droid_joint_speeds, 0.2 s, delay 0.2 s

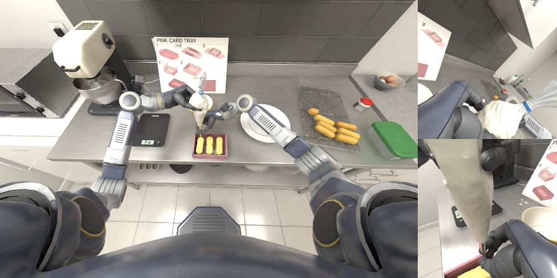R joints 29 51 -72 74 90 -61 -4, 480 36 100, -46 45 -77, 71 71 0, 1, tips 15 39 124, 24 55 125, 6 55 125, -10 41 60, -21 40 54. L joints 39 35 -46 89 98 -68 20, 489 27 271, -36 -91 -19, -93 37 -4, 15, tips 14 -19 125, 24 -49 125, 7 -49 126, -10 -41 60, -21 -40 54. Torso joints 693. Base. Head 0 58. Camera 103 0 639, 53 0 -85, 0 -100 0

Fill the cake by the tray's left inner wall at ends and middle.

[0.00, -0.01, 0.00, -0.01, 0.01, -0.01, -0.02, 1.00, 0.000, 0.000, 0.000, 0.000, 0.000, 0.000, 0.000, 0.000, 0.000, 0.000, 0.000, 0.000, -0.002, 0.005, -0.002, -0.02, 0.01, 0.01, -0.04, 0.01, 0.00, -0.03, 1.00, 0.000, 0.000, 0.000, 0.000, 0.000, 0.000, 0.000, 0.000, 0.000, 0.000, 0.000, 0.000, 0.000, 0.000, 0.000, 0.000, 0.000, 0.000, 0.00, 0.00, 0.00]
